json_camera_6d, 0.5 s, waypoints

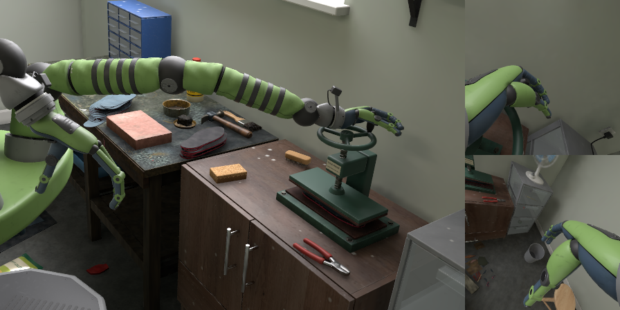R -271 67 936, -7 90 44, 98 14 -12, 118, tips 15 -28 141, 23 110 144, 6 110 144. L 445 -66 1455, 82 44 -37, -53 34 -78, 11, tips 15 -28 146, 23 -54 144, 6 -53 144. Camera 849, 7 -90 -44
{"right": {"position": [-0.271, 0.067, 0.936], "rotation": [0.173, -0.421, 0.890, 0.982, 0.140, -0.125], "gripper": 0.118, "thumb": [0.015, -0.028, 0.141], "index": [0.023, 0.110, 0.144], "middle": [0.006, 0.110, 0.144]}, "left": {"position": [0.445, -0.066, 1.455], "rotation": [0.219, -0.831, -0.512, -0.533, 0.338, -0.776], "gripper": 0.011, "thumb": [0.015, -0.028, 0.146], "index": [0.023, -0.054, 0.144], "middle": [0.006, -0.053, 0.144]}}

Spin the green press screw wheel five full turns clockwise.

{"right": {"position": [-0.271, 0.068, 0.936], "rotation": [0.174, -0.421, 0.890, 0.982, 0.141, -0.125], "gripper": 0.118, "thumb": [0.015, -0.028, 0.141], "index": [0.023, 0.110, 0.144], "middle": [0.006, 0.110, 0.144]}, "left": {"position": [0.376, -0.035, 1.382], "rotation": [0.215, -0.832, -0.512, -0.533, 0.339, -0.775], "gripper": 0.009, "thumb": [0.015, -0.029, 0.146], "index": [0.023, -0.054, 0.144], "middle": [0.006, -0.053, 0.144]}}
